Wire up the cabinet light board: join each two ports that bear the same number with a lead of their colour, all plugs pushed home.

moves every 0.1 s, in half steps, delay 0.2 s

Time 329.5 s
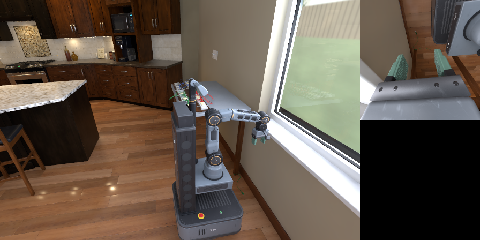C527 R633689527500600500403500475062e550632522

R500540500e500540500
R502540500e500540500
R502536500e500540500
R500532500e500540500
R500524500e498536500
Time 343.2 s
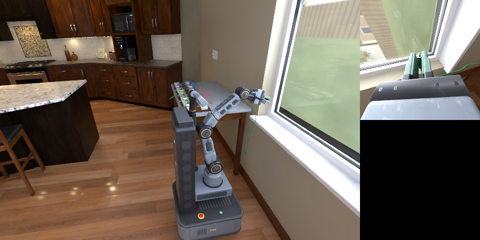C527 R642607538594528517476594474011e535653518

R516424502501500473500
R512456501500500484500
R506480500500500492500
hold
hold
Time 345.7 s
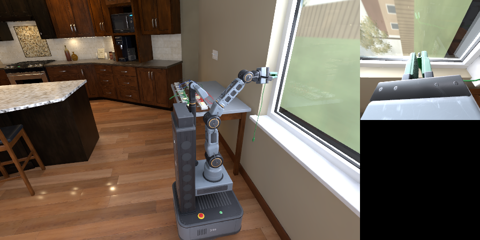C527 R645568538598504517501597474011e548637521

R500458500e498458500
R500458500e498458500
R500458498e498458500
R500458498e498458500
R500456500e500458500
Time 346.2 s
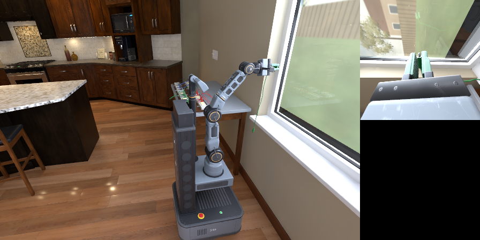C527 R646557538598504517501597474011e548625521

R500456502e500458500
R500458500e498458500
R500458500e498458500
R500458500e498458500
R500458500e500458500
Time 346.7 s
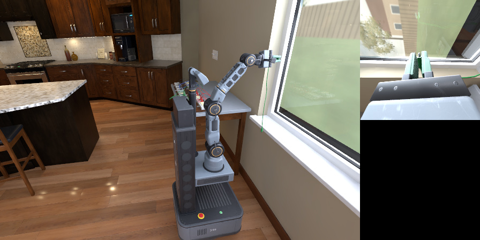C527 R646545538598504517501597474011e548613521

R500458498e498458500
R500456500e500458500
R500458500e498458500
R500458500e500458500
R500458500e498458500
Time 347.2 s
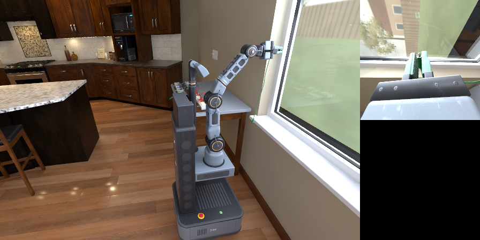C527 R646533538598504517501597474011e548601521

R500458500e498458500
R500456500e500458500
R500456500e502458500
R500456500e500458500
R500458500e498458500
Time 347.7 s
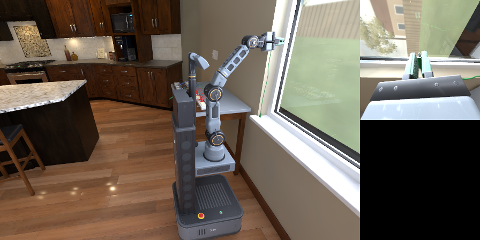C527 R646521538598504517501597474011e548589521

R500458500e498458500
R500458500e500458500
R500458498e498458500
R500458498e500458500
R500458500e500460500
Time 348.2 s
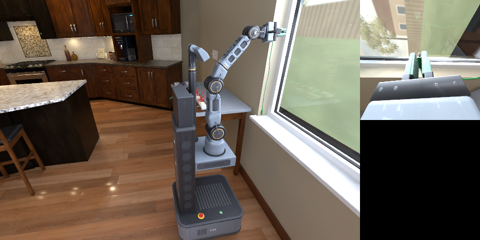C527 R646509538598504517501597474011e548577521

R500458502e500460500
R500458500e500458500
R500460500e498460500
R500462500e496460499
R500466500e490460498
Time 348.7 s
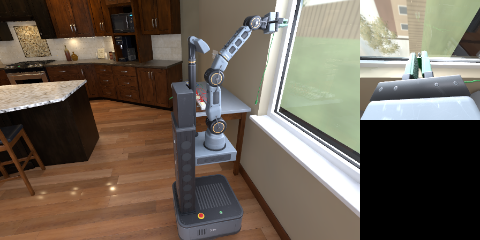C527 R646498538598504517501597474011e548566521

R500472498e486462499
R500478498e490472498
R500484500e498484500
hold
R500496500
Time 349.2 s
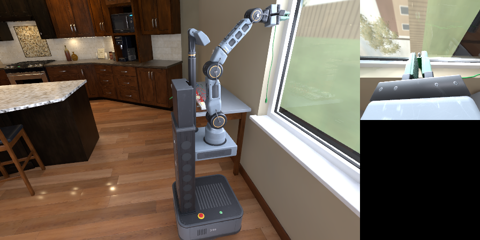C527 R646490537598504517501597474011e546556521

hold
R500498500
hold
hold
hold
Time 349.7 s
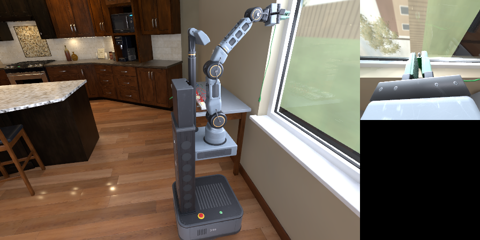C527 R646490538598504517501597474011e546555521

hold
B497500496
B492500490
B486500482
B480500475
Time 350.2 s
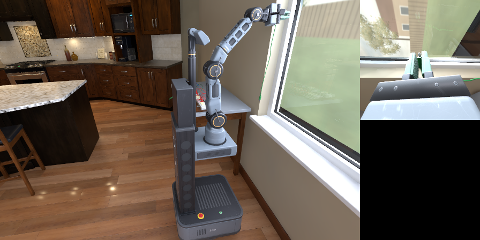C527 R645490537599504517501597474011e546555521

B475501468
B470501461
R500500498 B465501457
B460502452
B457502445
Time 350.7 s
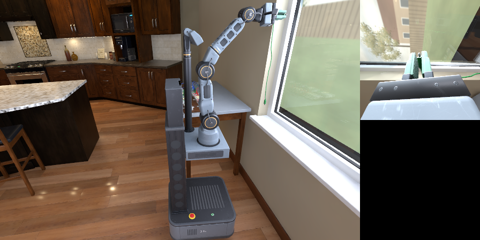C527 R633490523600504505498597474011e534555519

B453503441
B448503437
R496498500 B445504433
B442504429
B439504425
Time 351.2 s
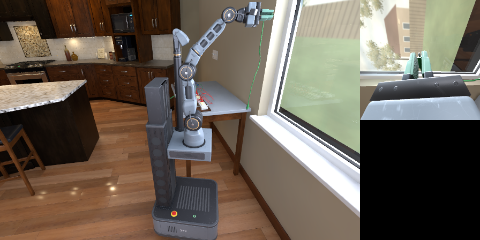C527 R606490501598504483492597475011e509555518

R500500500 B437505423
R498498500500502498500 B435505420
B434505420
R501500502500500500500 B433505420
B434505418
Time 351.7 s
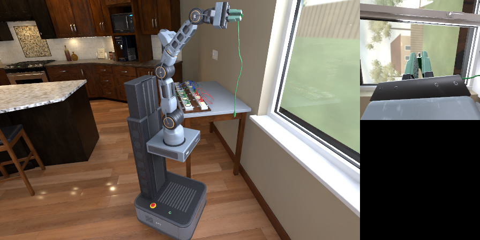C527 R562490481589503454486597478011e476555527

B433506418
B433506418
B435505422
B436505424
B439505424
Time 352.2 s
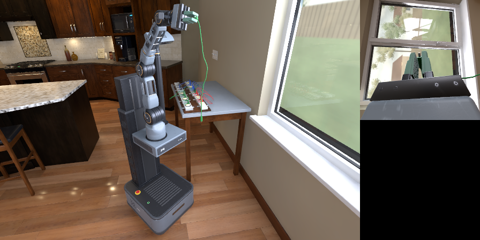C527 R512489476570503428479597484011e445555546

B441505427
B444505432
B447504437
B450504442
R503500499 B453503445
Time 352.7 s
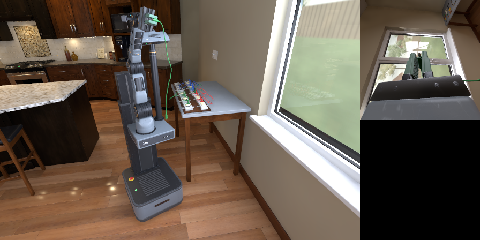C527 R467489485546503411476597491011e423555572

B459503451
B463503457
B468502464
B473502472
R503500499 B478502478
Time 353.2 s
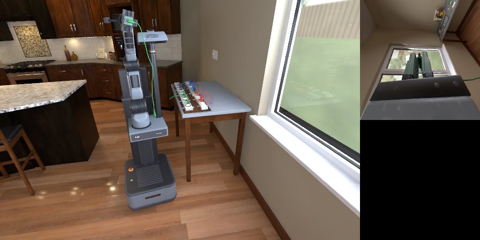C527 R438489499527503404474597496011e412555595

B483501483
B489501491
B495501496
B497501498
B492501498
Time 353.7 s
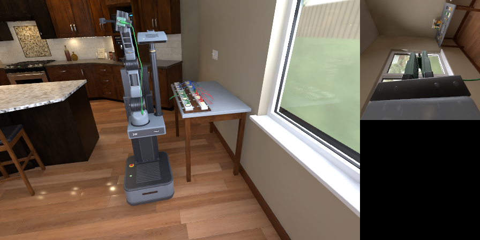C527 R429489507520503402474597498011e409555606

B483501498
B473501502
B464501507
B457500510
B450500511
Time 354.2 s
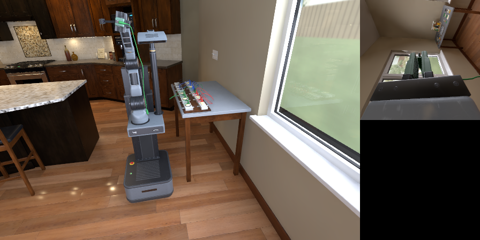C527 R425490515518503402474597498011e407555613

B444499510
B439499509
B435498509
B433498507
B432498505
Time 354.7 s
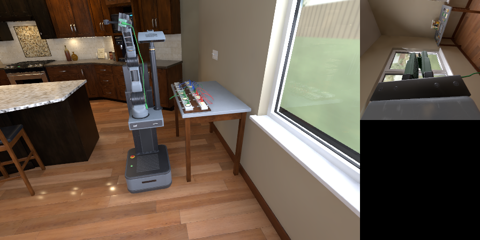C527 R420490545518503402474597498011e402555641

B432498503
B434498503
B436498501
B440498499
R500500500 B444498498
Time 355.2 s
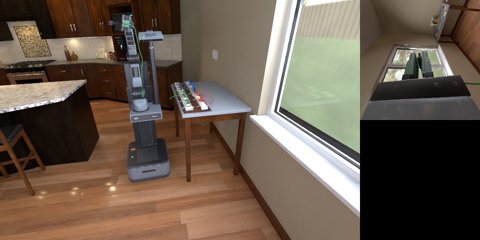C527 R415489582520503402474597498011e396555678

B451498497
B458498497
B466499496
B474499495
B483499496
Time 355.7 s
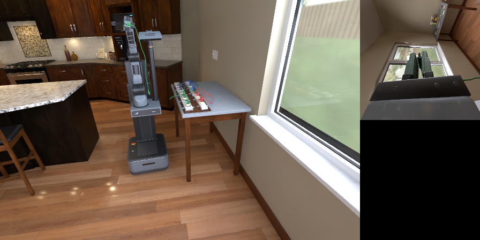C527 R410489609520503402474597498011e390555706

B493499498
B499499502
B501499509
B502499518
B503499526
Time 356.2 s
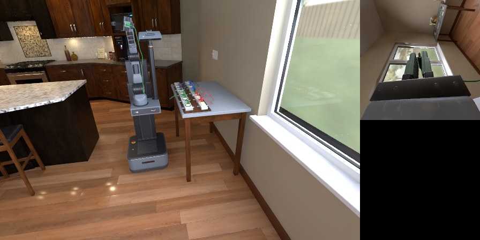C527 R408490614519503402474597498011e389555714

R502500499 B504499532
R502500501 B504499538
B505499543
B506499548
B506499553
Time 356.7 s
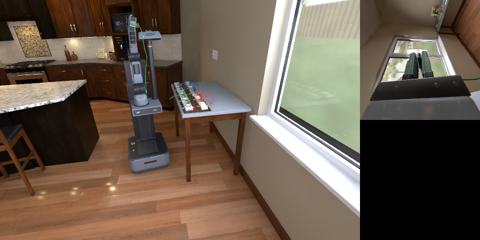C527 R420490616530503405474597495011e389555713

R501500498500498500500 B507499559
B508499564
R501500498 B508499569
R502500501 B509499574
B510499578
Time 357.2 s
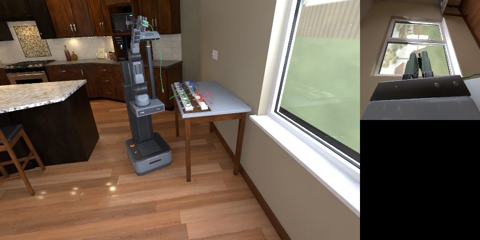C527 R442490621550503413476597490011e392555710

B510499582
B510499585
B510500587
R500500500 B511500589
B511500589
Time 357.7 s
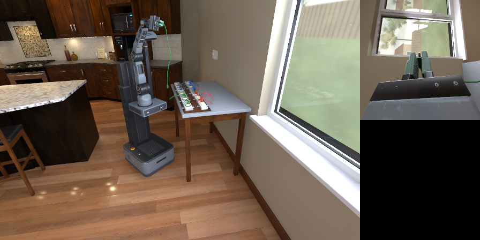C527 R470489637572503431480597483011e396555707

B511500591
B511500591
B511500590
B511500588
B511499585
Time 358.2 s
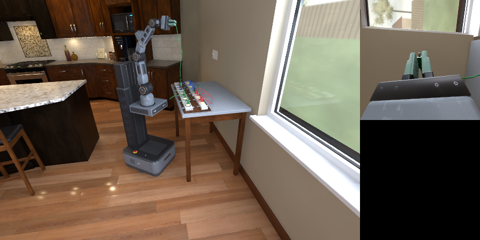C527 R493489662590503457486597478011e401555705

B511499582
B510499581
B510499578
B510499573
B509499567
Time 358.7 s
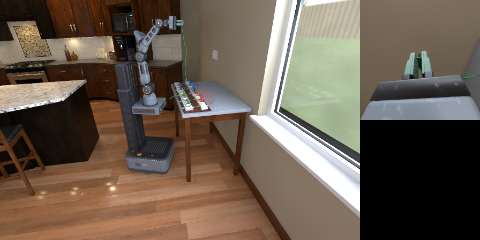C527 R507490691599503486493597475011e407555705

B508499562
B508499555
R500500498 B507499549
B506499544
B505499537
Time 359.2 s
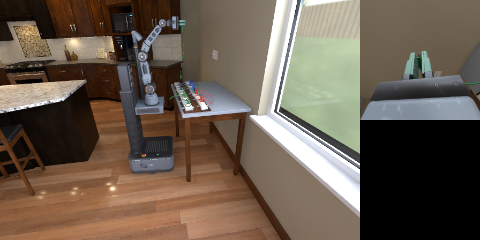C527 R512489714600503508499597474011e411555706

B504499529
R502500498 B503499522
B503498514
R501500498 B502498507
hold
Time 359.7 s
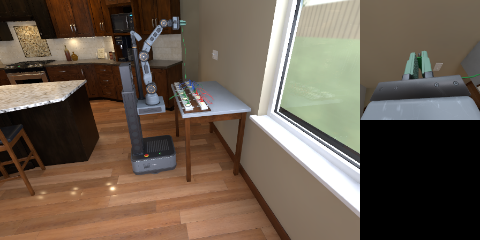C527 R512489727598503520502597474011e413555708

hold
hold
hold
B500500500
hold
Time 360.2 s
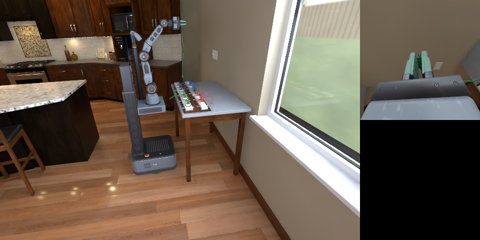C527 R513489728598503521502597474011e413555708

hold
hold
hold
hold
hold
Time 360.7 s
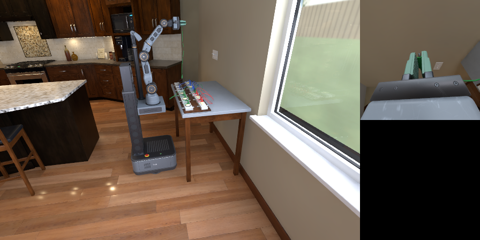C527 R513489728598503521502597474011e413555708

hold
hold
hold
hold
hold
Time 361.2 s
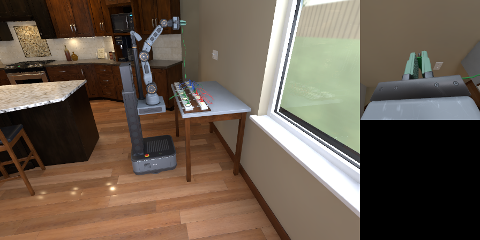C527 R513489728598503521502597474011e413555708

hold
hold
hold
hold
hold
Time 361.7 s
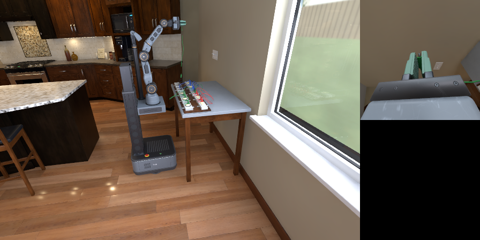C527 R513489728598503521502597474011e413555708

hold
hold
hold
hold
hold
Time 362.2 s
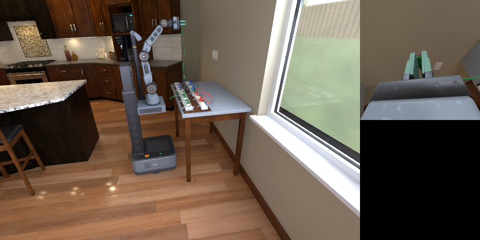C527 R513489728598503521502597474011e413555708

hold
hold
hold
hold
hold
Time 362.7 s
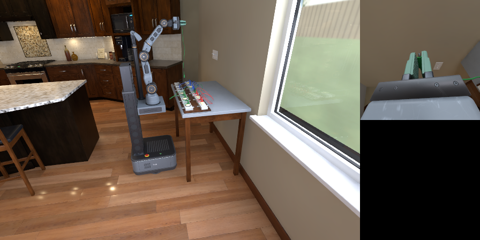C527 R513489728598503521502597474011e413555708

hold
hold
hold
hold
hold
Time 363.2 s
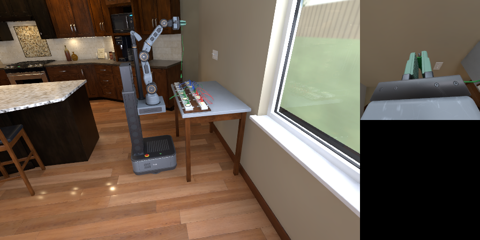C527 R513489728598503521502597474011e413555708

hold
hold
hold
hold
hold
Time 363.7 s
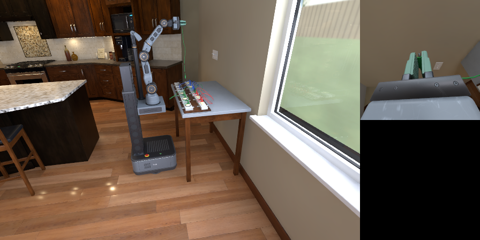C527 R513489728598503521502597474011e413555708

hold
hold
hold
hold
hold
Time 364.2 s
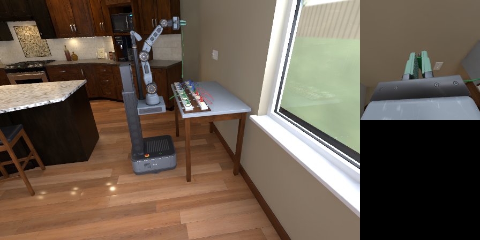C527 R513489728598503521502597474011e413555708

hold
hold
hold
B502500502
B512500512
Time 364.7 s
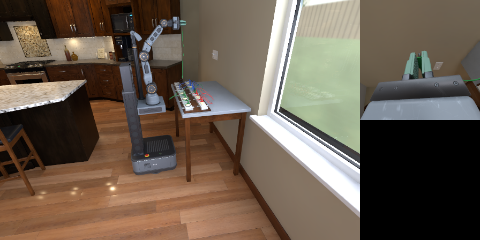C527 R513489728598503521502597474011e413555708

B528501528
B541502545
R507502504 B545502550
B540502542
B528501530
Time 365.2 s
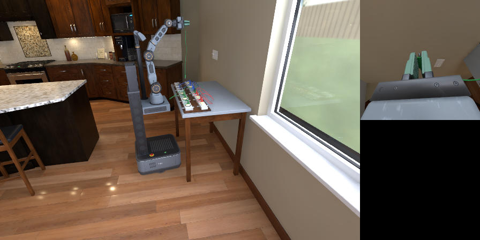C527 R524490740596503529504597474011e424555710

hold
R495498496
hold
hold
hold
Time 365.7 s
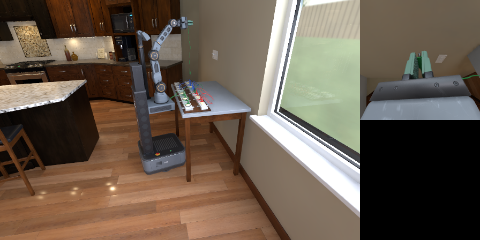C527 R529489750593503536507597475011e435555715

hold
hold
hold
hold
hold
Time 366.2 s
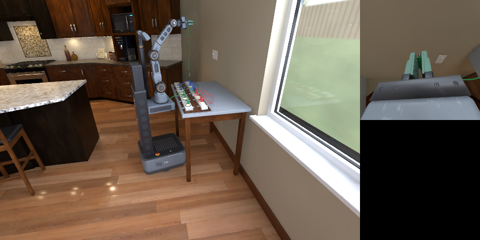C527 R530489750593503536506597475011e435555715

hold
hold
hold
hold
hold
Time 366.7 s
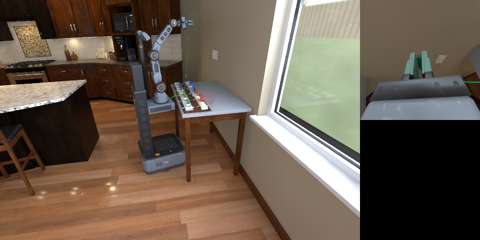C527 R530489750593503536506597475011e435555715

hold
hold
hold
hold
hold
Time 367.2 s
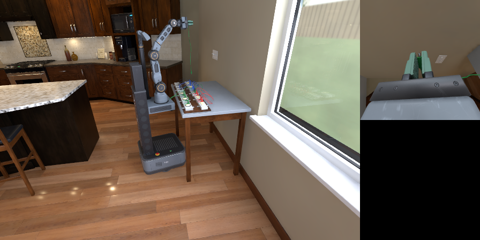C527 R530489750593503536506597475011e435555715

hold
hold
hold
hold
hold
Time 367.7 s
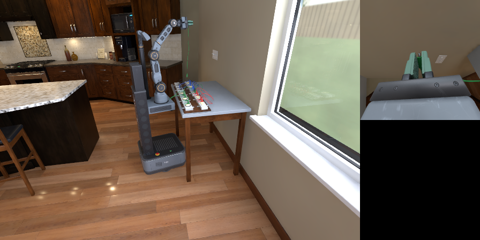C527 R530489750593503536506597475011e435555715

hold
hold
hold
hold
hold
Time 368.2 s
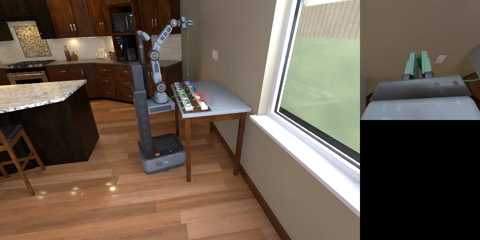C527 R530489750593503536506597475011e435555715

hold
hold
hold
hold
hold
